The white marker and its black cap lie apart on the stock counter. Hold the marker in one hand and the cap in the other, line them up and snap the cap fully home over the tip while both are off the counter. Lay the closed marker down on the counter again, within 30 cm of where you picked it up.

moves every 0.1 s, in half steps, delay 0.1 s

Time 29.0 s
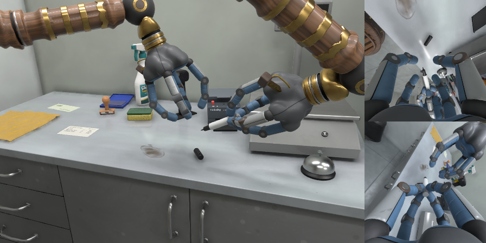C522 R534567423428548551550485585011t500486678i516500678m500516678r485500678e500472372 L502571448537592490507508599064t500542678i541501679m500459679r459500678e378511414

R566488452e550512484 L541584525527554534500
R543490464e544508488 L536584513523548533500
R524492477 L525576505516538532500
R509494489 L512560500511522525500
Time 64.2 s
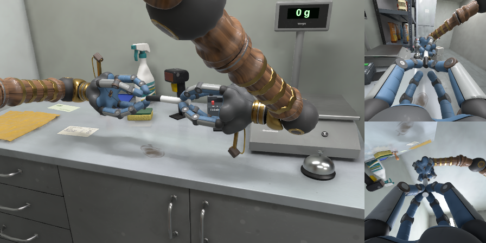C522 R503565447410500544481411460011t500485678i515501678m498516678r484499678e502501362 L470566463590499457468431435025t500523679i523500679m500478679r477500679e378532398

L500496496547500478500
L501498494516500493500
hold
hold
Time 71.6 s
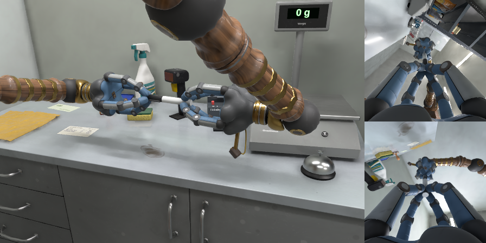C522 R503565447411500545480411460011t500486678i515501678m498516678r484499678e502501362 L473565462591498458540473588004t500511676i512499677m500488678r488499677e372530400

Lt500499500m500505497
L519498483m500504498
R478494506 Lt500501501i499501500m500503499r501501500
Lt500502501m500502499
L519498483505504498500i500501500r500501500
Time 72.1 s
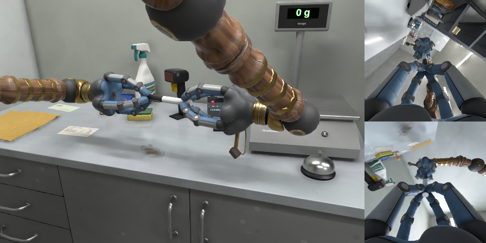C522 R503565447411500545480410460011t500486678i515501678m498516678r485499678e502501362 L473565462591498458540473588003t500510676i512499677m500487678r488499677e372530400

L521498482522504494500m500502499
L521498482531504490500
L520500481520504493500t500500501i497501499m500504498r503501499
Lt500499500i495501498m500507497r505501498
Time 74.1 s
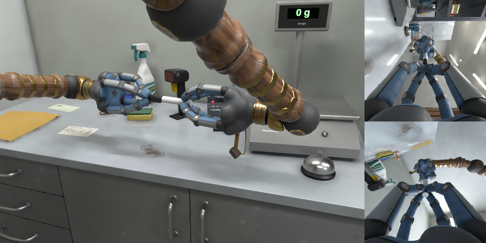C522 R503565447411500545480411460011t500486678i515501678m498516678r485499678e502501362 L473565462589501455533429563003t500509676i512499677m500487679r488499678e374528401

L520500481506502497500t500503502i500501500m500501499r500501500
L520500481522502489500
L520498481532502488500
L520498484520502493500i500502500m501503499r501501500
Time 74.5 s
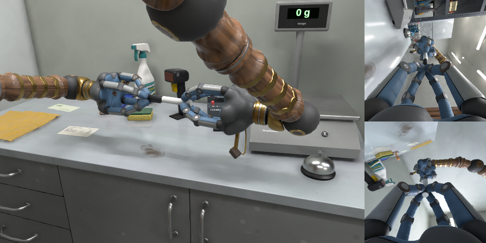C522 R504565447411500545480411460011t500486678i515501678m498516678r485499678e502501362 L473565462589501455529422555003t500509676i512498677m499487678r487499677e374529401

Lt500502502i499502500r502501500
Lm501504498
L520500481502502501500m500503498
Lt500503502m500502499r501501500
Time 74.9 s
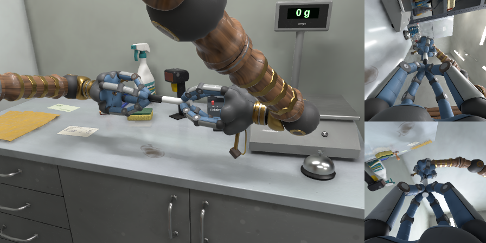C522 R504565447411500545480411460011t500485678i515501678m498516678r485499678e502501362 L473565462589501455527418551003t500509676i513498678m500487679r487499678e374529401

Li500502500r500501500
L520500481507502499500t500504502i501502500m500501499
L519500483523502492500
L519500483532502488500
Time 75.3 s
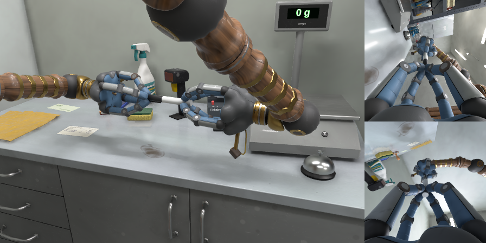C522 R504565447411500545480411460011t500485678i515501678m498516678r485499678e502501362 L473565462589502455525415547003t500509676i513498677m499486678r487499677e374529400

L520500481520502493500t500502501i498502499m501504498r503501499
Lt500500501i494502498m501507497r506501498
L520500484t500499500i493502497m500509496r507501497
L520498484502502501500i492501496m500509495r508501496
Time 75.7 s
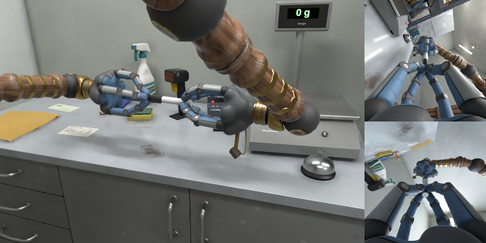C522 R504565447411500545480411460011t500485678i515501678m498516678r485499678e502501362 L473565462590503456521409537002t500509676i513499677m500487678r487499677e373530399

L520498484508502498500t500500501i495501497m500507496r506501497
L519500483522502489500t500501501i496501498m500506497r505501498e512492507
L519500483530502487500m501505497r504501498
L520500484520502493500i497502499m501504498r504501499
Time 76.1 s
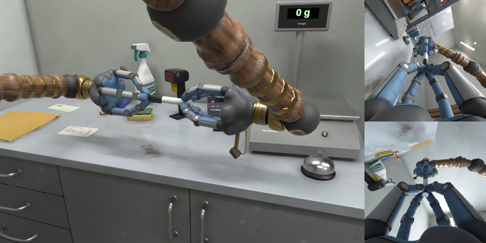C522 R504565447411500545480411460011t500485678i515501678m498516678r485499678e502501362 L473565462590503456516405527002t500509676i512498677m499487678r487499677e373530400

Lt500502501i498502499r503501499
hold
hold
L519498483518502492500t500501501i496501498m500505497r504501498
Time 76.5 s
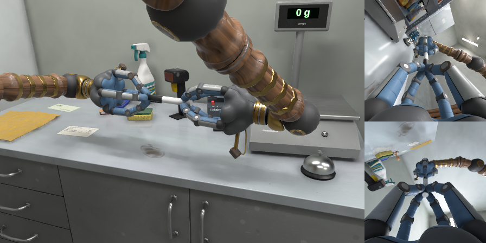C522 R504565447411500545480411460011t500485678i515501678m498516678r485499678e502501362 L473565462590503456514403522003t500509675i513499677m500487678r487499677e373530400

L519498483534502485500t500500501i495501498m500506497r505501498
L519500483525500489500r506501498
hold
Li495501497
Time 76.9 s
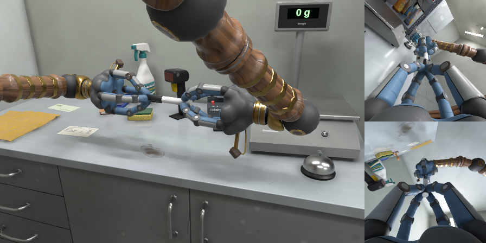C522 R503565447411500545480411460011t500485678i515501678m498516678r485499678e502501362 L472565462590503457506400507002t500509676i512499678m500487678r487499678e373531399

Lt500501501i496501498m500505497r504501498
Lt500502501i498501499m500503498r502501499
R476494505 L522498480t500503502i499501500m500503499
R474494506 L525498480m500502499
R472494509 L527500481t500501502i497501499m500505498r504501499
R469494510 L528500479t500501501i497501498
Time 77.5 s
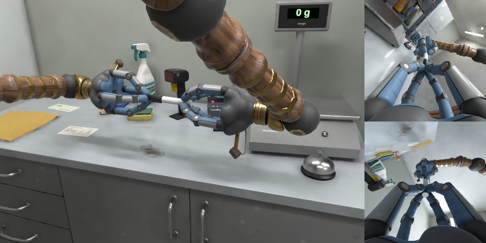C522 R503565447411500545480411460011t500485678i515501678m498516677r485499678e502501362 L473565462590503457506400507003t500509676i513499678m500487678r487499677e373531399

hold
Lt500503502i498502499m500504498r502502499
Li499502499m500503498
Lt500502502i498501499m500504498r503502499
R470492508499498502500 Lt500501501i496501498m500505497r504502498
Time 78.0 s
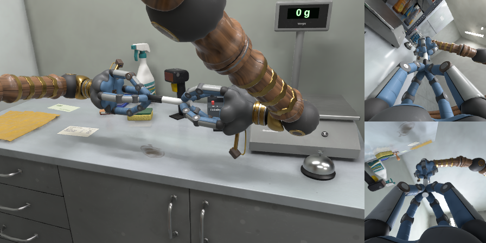C522 R503565447411500545480410460011t500485678i515501678m498516677r485499678e502501362 L473565462590503457506400507002t500509675i513499677m500487678r487498677e373531399

R470492508487498507500 Li495502498m500507497r506502498
R470492508477498512500 Lt500500501
R470492508482498511500
hold
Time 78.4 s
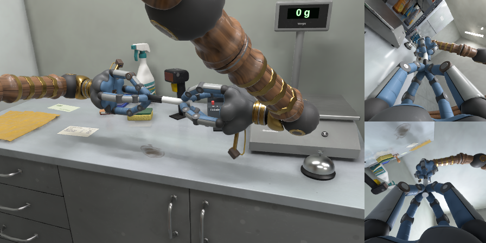C522 R503565447411500545484406469011t500485678i515501678m498516677r485499678e502501362 L473565462590502457506400507002t500509675i512498677m499487678r487498677e373531399

hold
R469494510489498508500e504498500 Lt500502502i497502499m500504498r504502499
R469494510476498514500 Li498502499r503502499
R470492508482498511500 Lt500503502i499502500m501503499r502502500
